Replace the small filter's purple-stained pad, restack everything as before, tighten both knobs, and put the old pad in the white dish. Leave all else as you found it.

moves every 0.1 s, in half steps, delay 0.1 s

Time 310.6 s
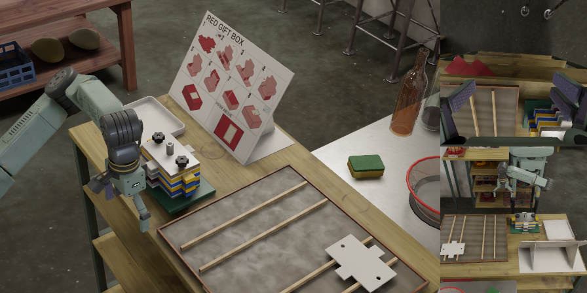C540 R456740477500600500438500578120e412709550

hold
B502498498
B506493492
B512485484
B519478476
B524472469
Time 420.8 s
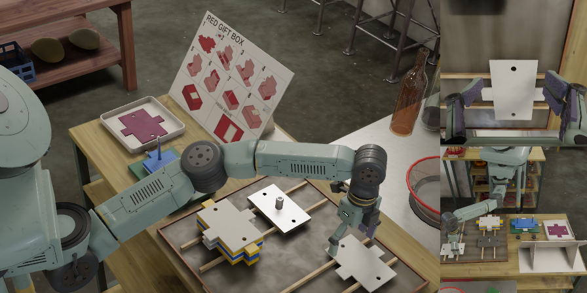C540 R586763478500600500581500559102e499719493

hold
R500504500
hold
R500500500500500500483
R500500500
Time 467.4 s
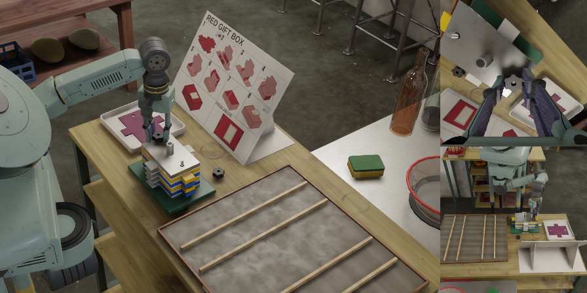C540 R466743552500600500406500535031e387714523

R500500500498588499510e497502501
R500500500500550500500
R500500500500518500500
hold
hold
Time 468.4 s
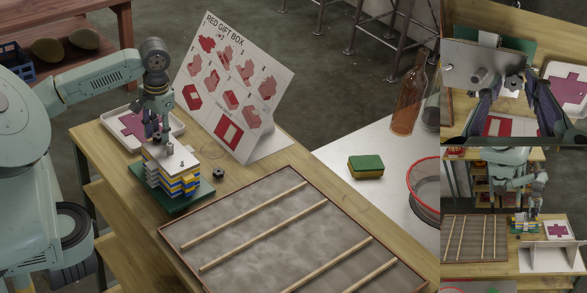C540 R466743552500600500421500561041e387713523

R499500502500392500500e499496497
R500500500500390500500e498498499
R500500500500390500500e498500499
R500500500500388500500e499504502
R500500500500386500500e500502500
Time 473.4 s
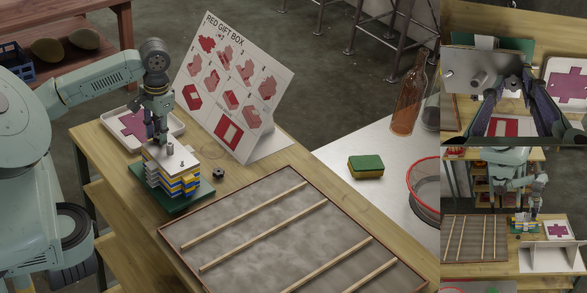C540 R466744552500600500438500579031e387715524

hold
hold
hold
hold
R500500500500466500500
R500500500502432501500e492472485
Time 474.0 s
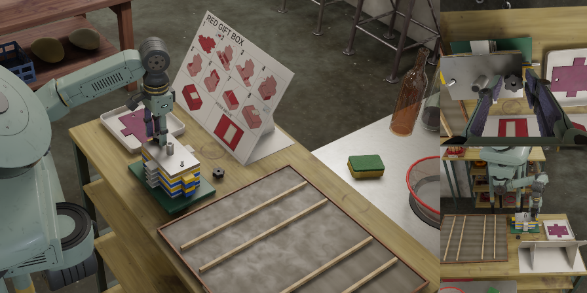C540 R466744552500600499443500582041e387717525

R498500499502410501500
R500500500500394500500e495480488
R500500500500388500500e497496496
R500500500500390500500e499496497
R500500500500388500500e498502499
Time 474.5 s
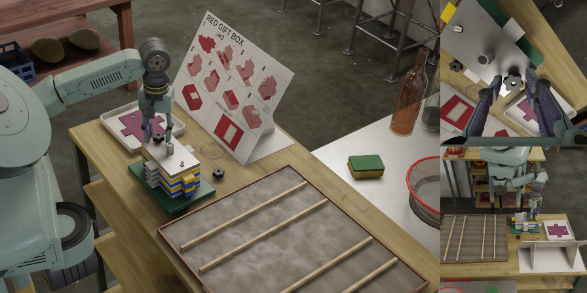C540 R466744552500600500400500504041e386712522

R500500500500392500500e499504502
R500500500500390500500e499504502
R500498500500390500500e498500499
R500500500500390500500e498500499
R500500500500388500500e498498499
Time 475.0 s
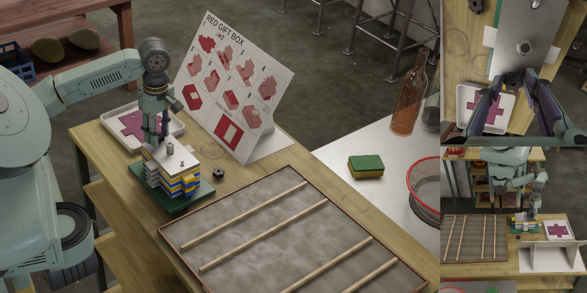C540 R466743552500600500446500416041e386712522

R500500500500388500500e498500499
R500500500500390500500e500502500
R500500500500388500500e501506503
R500498500500388500500e500500500
R500500500500390500500e501496498
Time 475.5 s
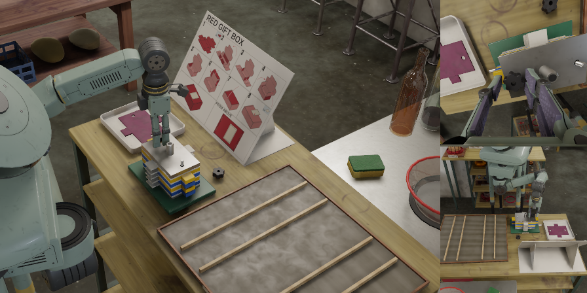C540 R466743552500600500546500411041e386712522

R500500500500390500500e501496498
R500500500500388500500e501504503
R500500500500394500500e501504503
R500500500500416500500
R500500500500440500484e502500501
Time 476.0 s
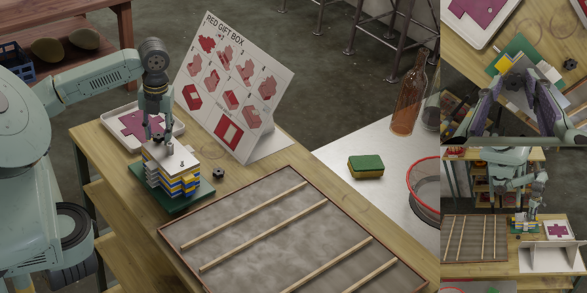C540 R466743552500600500600500492041e386712522

R500500500500464500500
R500500500500484500500
hold
hold
R500500500500500500500
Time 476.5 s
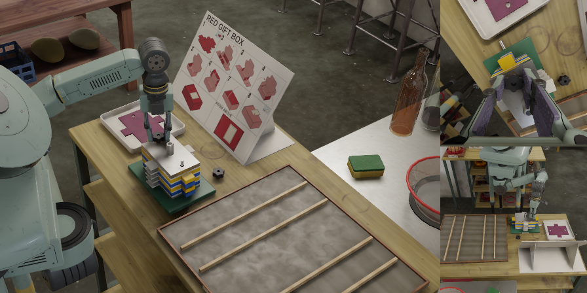C540 R466743552500600500599500515031e386712522

R500500500500500500493
R500500500499500502504
hold
hold
R500500500500534500500
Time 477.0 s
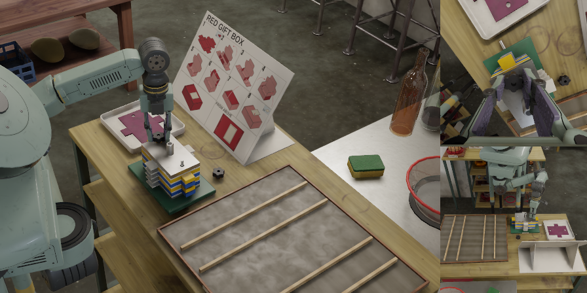C540 R466743552500600500599500515031e386711522

R500500500500570500500e503512508
R500500500500592500500e502508505
R500500500500604500500e502500501
R500500500500610500500e502502501
R498500499500612500500e499494497
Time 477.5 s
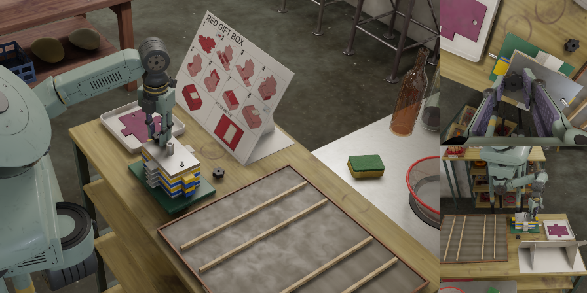C540 R466744552500600500583500444031e386713523

R498500499500612500500e501504503
R498500499500610500500e500500500
R500500500500612500500e501498498
R500500500500612500500e499496497
R498500499500608500500e499504502
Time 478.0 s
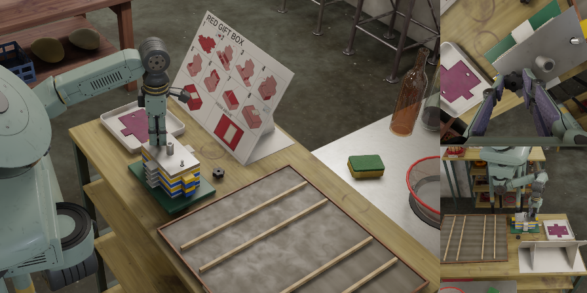C540 R466744552500600500493500400031e386713523

R498500499500610500500e497504501
R498500499500612500500e499504502
R500500500500612500500e498500499
R500500500500612500500e497494496
R500500500500612500500e498500499
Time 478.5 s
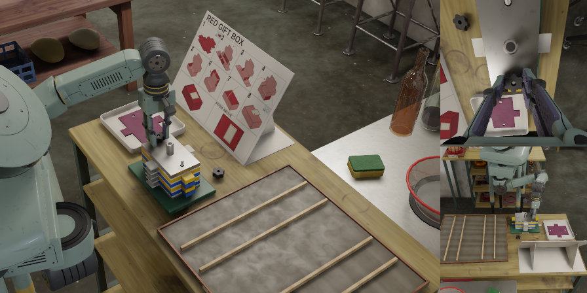C540 R466744552500600500410500456031e387714523

R500500500500612500500e498502499
R500500500500610500500e499506502
R500500500500610500500e500502500
R500500500498608499500e500500500
R500500500498588499500
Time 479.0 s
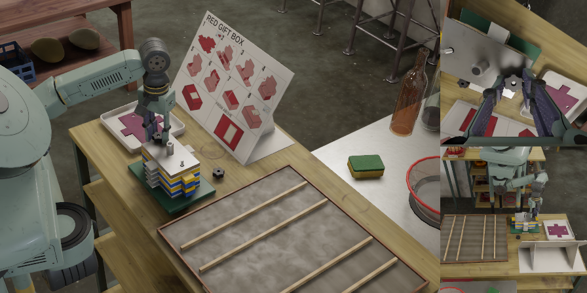C540 R466744552500600500417500556031e387714523

R500500500500564500510
R500500500500538500500
hold
hold
hold
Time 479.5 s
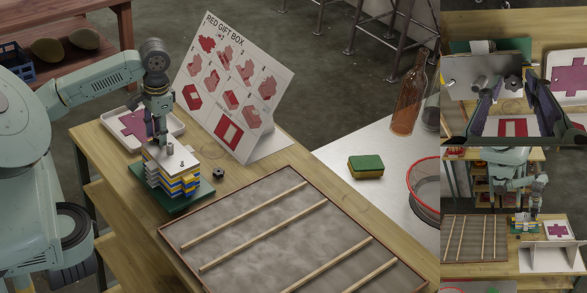C540 R466744552500600500445500584041e387716525

hold
R500500500500466500500
R500500500500430500500
R498500499500410500500
R500498500500396500500e495476487
R500500500500390500500e498490495
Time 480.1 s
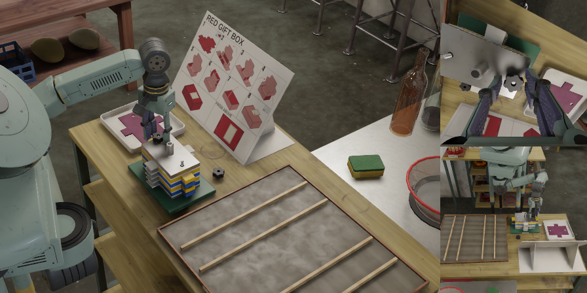C540 R466744552499600500410499544041e386713522

R500500500501390498500e497504501
R500500500500390500500e499506502
R500500500500388500500e500500500
R500500500500390500500e498500499
R500500500500390500500e498500499
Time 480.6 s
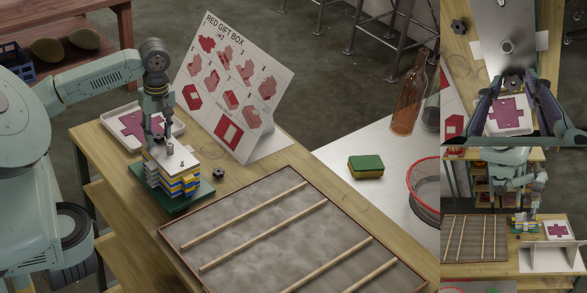C540 R466744552500600500417500444041e386712522

R500500500500390500500e500500500
R500500500500388500500e498500499
R500500500500388500500e499496497
R500500500500388500500e500502500
R500500500500388500500e501504503
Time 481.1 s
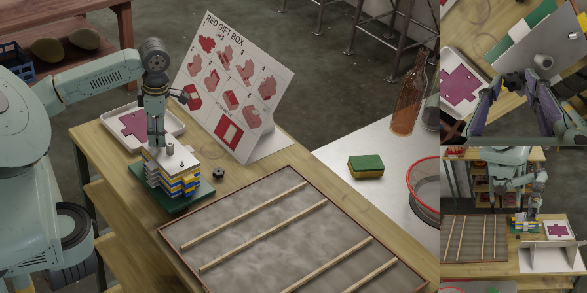C540 R466744552500600500507500400041e386711522

R500500500500392500500e499502502
R500500500500390500500e500498500
R500500500500390500500e500502500
R500500500500390500500e500502500
R500500500500394500500e500500500
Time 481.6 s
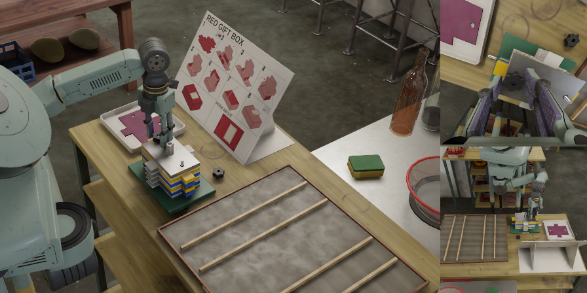C540 R466744552500600500590500456041e386712522

R500500500500416500500
R500500500500440500477e502500501
R500500500500466500500
R500500500500484500500
R500500500500494500500
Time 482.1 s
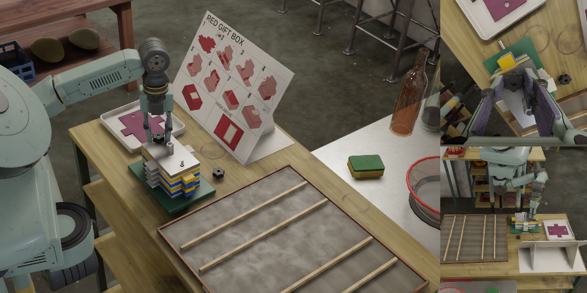C540 R466744552500600500599500514032e386712522

hold
hold
hold
hold
R500500500500536500500
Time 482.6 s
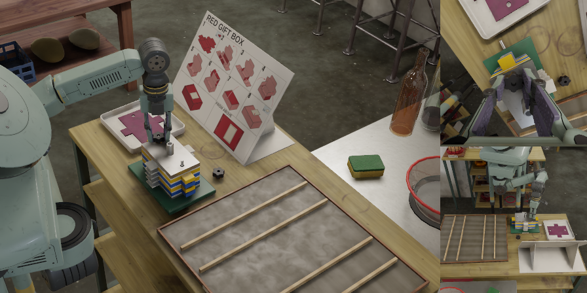C540 R466744552500600500599500516031e386711522

R500500500500574500500e503514508
R500500500500594500500e502508505
R500500500500604500500e501504503
R500500500500608500500e502502501
R500500500500612500500e499496497
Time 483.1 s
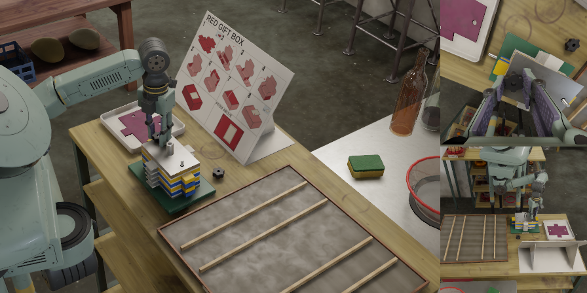C540 R466744552500600500583500444031e386713523

R500500500500614500500e501504503
R500500500500608500500e500498500
R500500500500590500500e500500500
R500500500500574500500e501506503
R500500500500568500500e499494497
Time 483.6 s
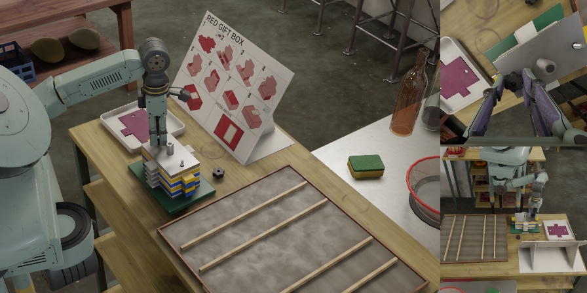C540 R466744552500600500503500400031e386713523

R500500500500570500500
R500500500500570500500e501506503
R500500500500572500500e498494495
R500500500500570500500
R500500500500572500500e500508504
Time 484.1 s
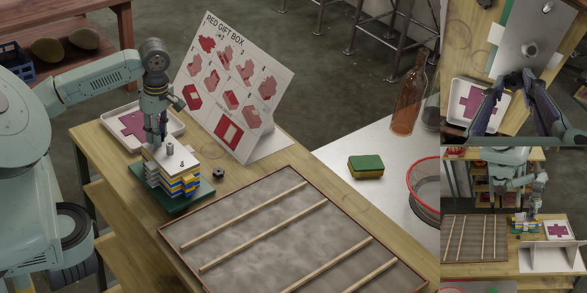C540 R466744552500600500443500418031e386713523

R500500500500570500500e497494496
R500500500500570500500
R500500500500572500500e500510504
R500500500500570500500e498492495
R500500500500544500500
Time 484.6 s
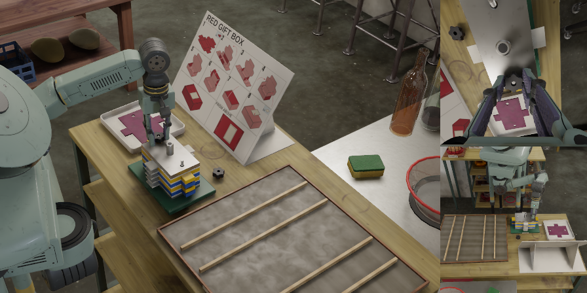C540 R466744552500600500405500468031e387714523

hold
R500500500500506500500
hold
hold
R500500500500504500513
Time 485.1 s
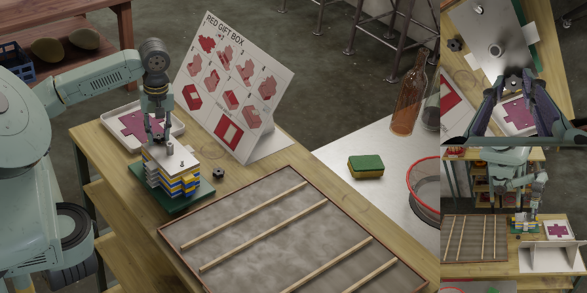C540 R466744552500600500402500480031e386713522

hold
hold
R500500500500500500500
hold
hold
R500484500
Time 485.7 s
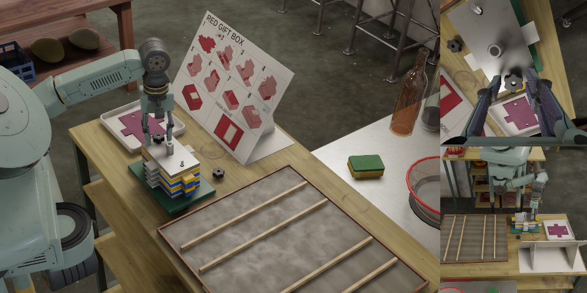C540 R466744552500600500402500481044e386713522

R504466500500496500500
R529456496500478500500e536490513
R560456492500454500500e565496527
R594474486500428500500e589496533
R614492483502410501500e603498531
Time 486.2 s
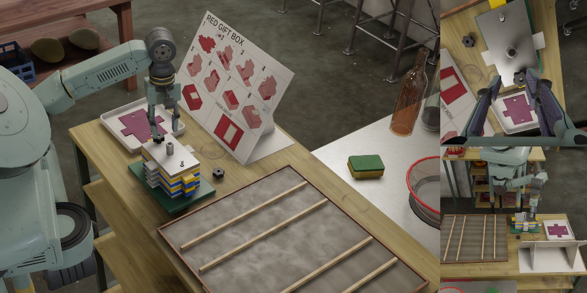C540 R473735551500600500407500464044e394711525

R622500483502404501500e607494522
R620508483500402500500e603492513
R596534487501400498500e572496507
R567562491501400498500
R533586496501408498500
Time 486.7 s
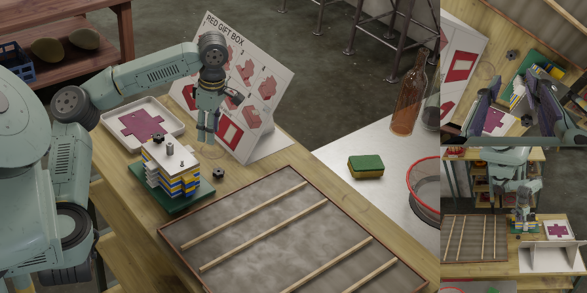C540 R503737547499600500470499405044e421709530

R509596500501420498500
R499580502501440498500
R497550501500464500500
R498522499500484500500
hold
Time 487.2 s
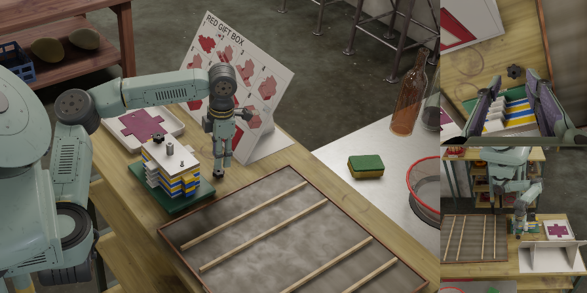C540 R507757546499600500533500406044e420713532

hold
R500500500
R500502500
R500512500
R500526500
R500536500
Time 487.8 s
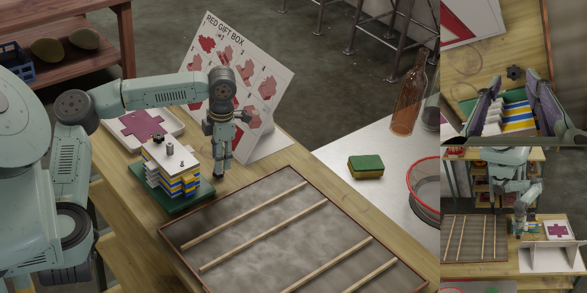C540 R507759546500600500535500406044e420713532

R500540500
R500538500
R500530500
R500516500
hold
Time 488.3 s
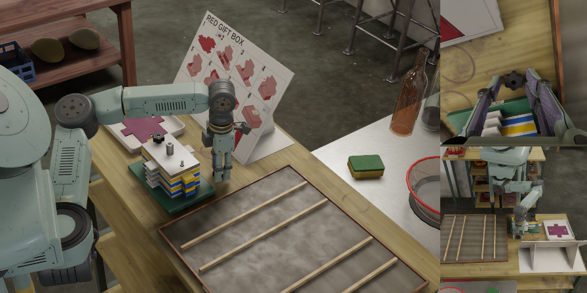C540 R507769546500600500535500406044e419718534

hold
R500500500498502499481
hold
R500500500500500500500
hold
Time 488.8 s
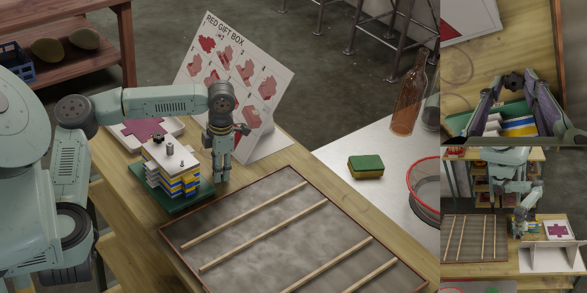C540 R507769546500600499534500406034e419718534

hold
hold
R500500500500500500493
R500500500500500500504
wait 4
R500484500500498500500
R500466500500490500500
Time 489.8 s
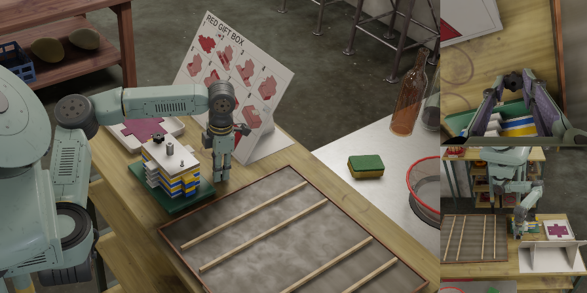C540 R507769546500600500535500406031e419718534

R500442500500460500500
R500424500500430500500e506456483
R500412500500412500500e512464486
R500406500502404501500e517482493
R496414496502404501500e516486495
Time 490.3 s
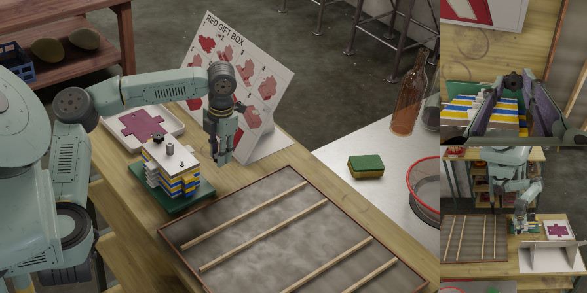C540 R507753546500600500573499432031e420710531

R489424490499402502500e510486494
R474444480499402502500e490496497
R457470470500402500500e470510503
R442492460500402500500e445514502
R433504451497404501500e435512497
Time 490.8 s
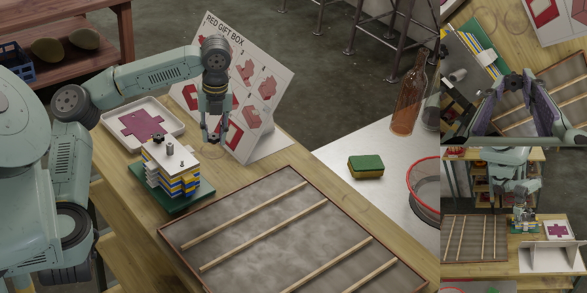C540 R502735542500600501598499518031e419708530

R431508450497404501500e431506490
R435510452497410501500e433504487
R449508464499432502500e448502488
R467506477499456502500e471506495
R486504488497478501500e488510501
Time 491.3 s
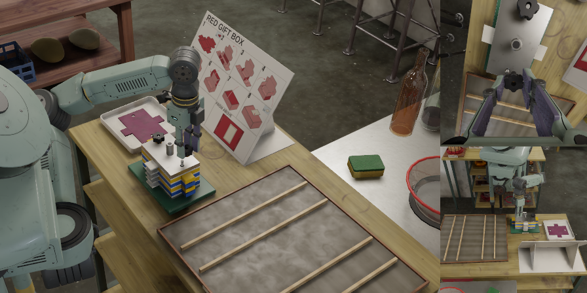C540 R485736530500600501555499583031e401710527

hold
hold
hold
R500508500e496494496
R500516500e492492494
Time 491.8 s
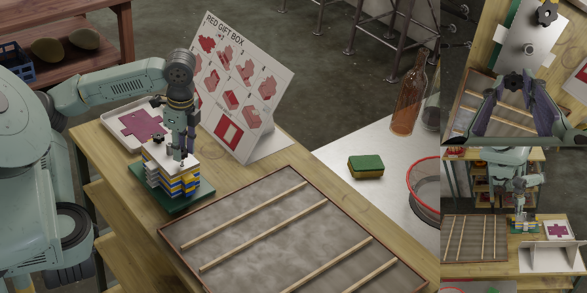C540 R483737529500600500547500588031e400711528

R500518500e493498496
R500518500e494504499
R500520500e493500496
R500518500e492494494
hold
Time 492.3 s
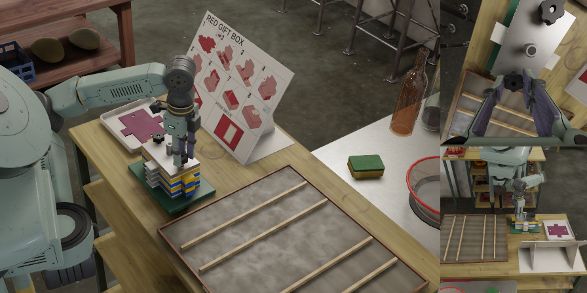C540 R483742529500600500547500588031e398710526

hold
R500504500500534500500
R500504500500570500500
R500504500500592500500e505516509
R500504500500604500500e500500500
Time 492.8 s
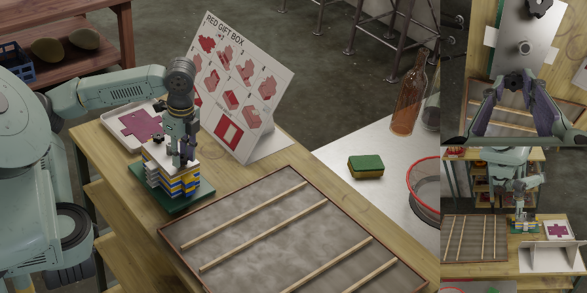C540 R483742529500600500567500574031e399713528

R500504500500612500500e498498499
R500504500500612500500e497502501
R498504499500614500500e497502501
R500504500500612500500e499504502
R500504500500612500500e498502499
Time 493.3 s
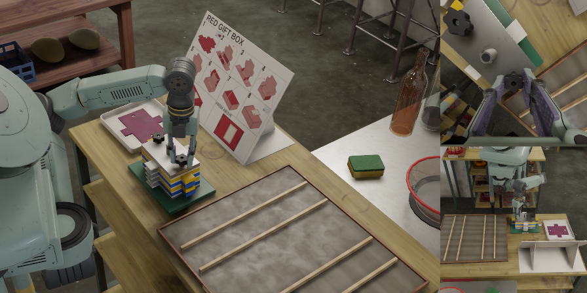C540 R483742529500600500598500482031e398712528

R500504500500610500500e498502499
R498504499500610500500e500510504
R498504499500612500500e499504502
R498504499500612500500e496498498
R500504500500614500500e499506502
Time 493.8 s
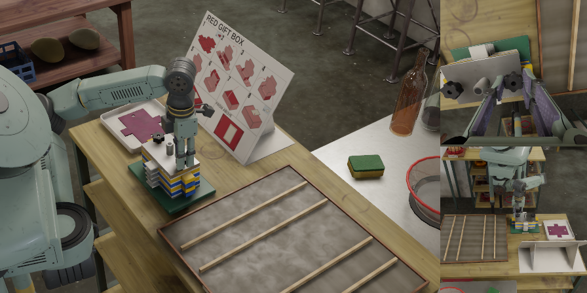C540 R483742529500600500534500406031e399713528

R500504500500612500500e499504502
R500504500500612500500e496496498
R498504499500614500500e499504502
R498504499500612500500e499506502
R500504500500612500500e497496496
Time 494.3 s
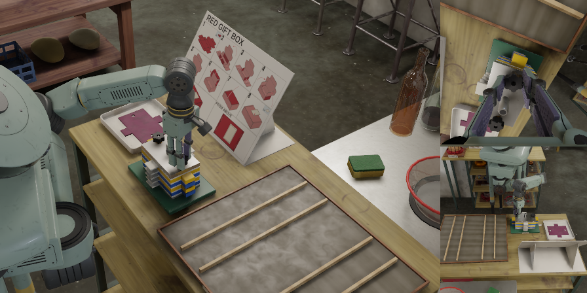C540 R483743529500600500435500424031e399713528

R500504500500614500500e500502500
R500504500500612500500e499504502
R500504500500614500500e498498499
R500504500500610500500e501504503
R500504500500610500500e500502500
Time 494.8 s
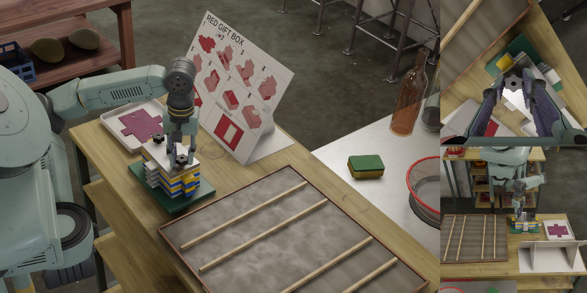C540 R483743529500600500402500518031e398712528

R500504500500614500500e501506503
R500504500500608500500e501506503
R500504500500592500500
R500504500500566500510e506520510
R500504500500536500500
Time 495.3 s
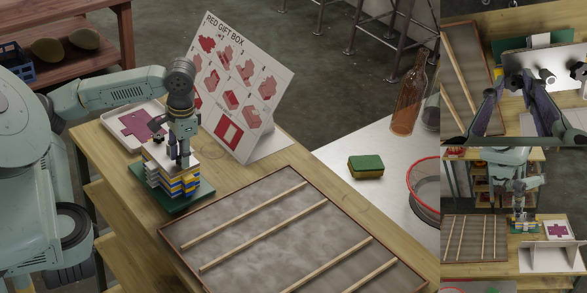C540 R483743529500600500460500591031e399714529

hold
hold
hold
hold
R500500500500460500500
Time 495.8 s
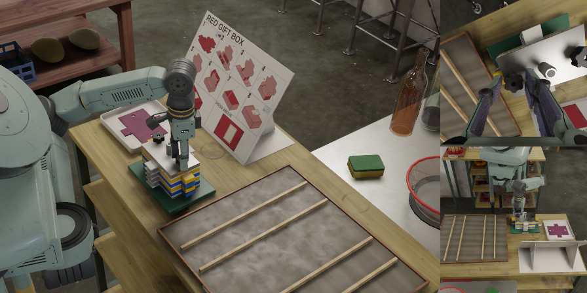C540 R483743529500600500474500597041e400716529

R500500500500420500500
R498498499500400500500
R500498500500394500500e495484491
R500500500500390500500e501504503
R502500501500388500500e502500501
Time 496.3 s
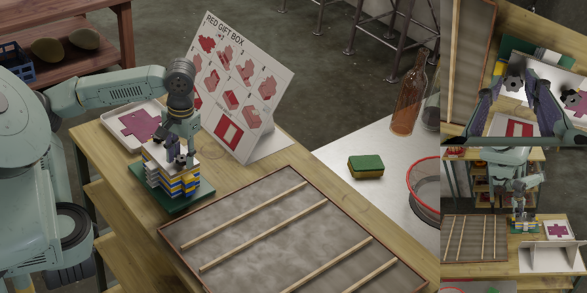C540 R483743529500600500413500549041e397710526

R500500500500390500500e500500500
R500500500500390500500e499504502
R500500500500390500500e498500499
R500500500500390500500e498500499
R500500500500392500500e499504502
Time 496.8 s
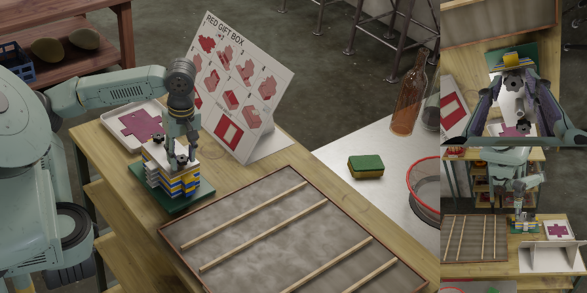C540 R483743529500600500414500450041e398710526

R500500500500388500500e498500499
R500500500500390500500e500500500
R500498500500390500500e499502502
R500498500500388500500e498498499
R500500500500390500500e500500500
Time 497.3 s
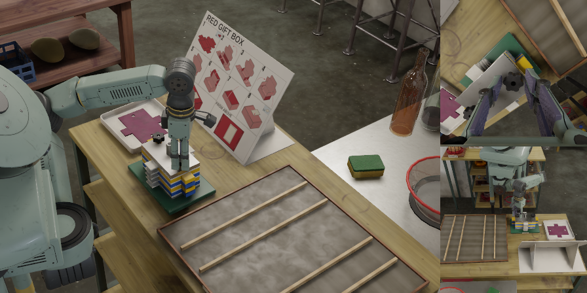C540 R483743529500600500500500400041e398710526

R500500500500388500500e501504503
R500500500500388500500e500500500
R500500500500390500500e500500500
R500500500500390500500e502502501
R500500500500390500500e501498498
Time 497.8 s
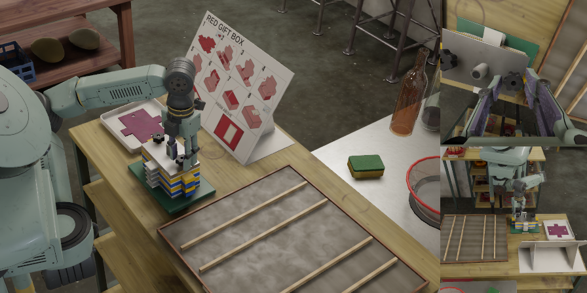C540 R483743529500600500587500450041e398710526

R500500500500390500500e500500500
R500498500500388500500e502500501
R500500500500392500500e500498500
R500500500500402500500e500500500
R500500500500418500484e502502501
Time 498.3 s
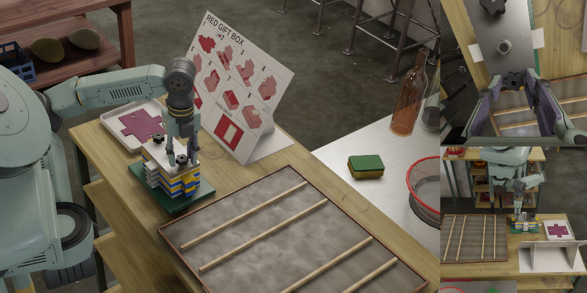C540 R483743529500600500587500549041e398710526

R500500500500450500500
R500500500500478500500
R500500500500494500500
hold
hold
